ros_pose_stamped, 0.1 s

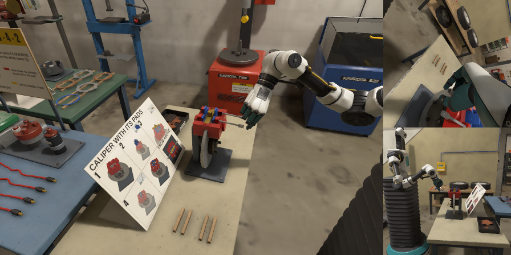R 471 -261 1009, 34 -1 -94, 2 100 0, 5, tips 15 32 124, 16 61 125, 6 43 74, -10 40 66, -22 39 59. Base. Camera 456 411 1490, 26 -75 -60, -95 -30 -4
pose: {position: {x: 0.4707, y: -0.2612, z: 1.0088}, orientation: {x: 0.011, y: 0.985, z: -0.001, w: 0.175}}
gripper: {position: 0.0051}
thumb: {thumb_x: 0.0152, thumb_y: 0.0321, thumb_z: 0.1245}
index: {index_x: 0.0156, index_y: 0.0609, index_z: 0.1254}
middle: {middle_x: 0.0063, middle_y: 0.0435, middle_z: 0.0744}
ring: {ring_x: -0.0097, ring_y: 0.0400, ring_z: 0.0659}
little: {little_x: -0.0215, little_y: 0.0391, little_z: 0.0594}
base: {forward: 0.0000, left: 0.0000, turn_left: 0.000}

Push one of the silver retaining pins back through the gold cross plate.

pose: {position: {x: 0.4811, y: -0.2619, z: 1.0103}, orientation: {x: 0.011, y: 0.984, z: -0.001, w: 0.175}}
gripper: {position: 0.0048}
thumb: {thumb_x: 0.0151, thumb_y: 0.0321, thumb_z: 0.1245}
index: {index_x: 0.0154, index_y: 0.0613, index_z: 0.1255}
ring: {ring_x: -0.0097, ring_y: 0.0401, ring_z: 0.0655}
little: {little_x: -0.0213, little_y: 0.0393, little_z: 0.0591}
base: {forward: 0.0000, left: 0.0001, turn_left: 0.000}
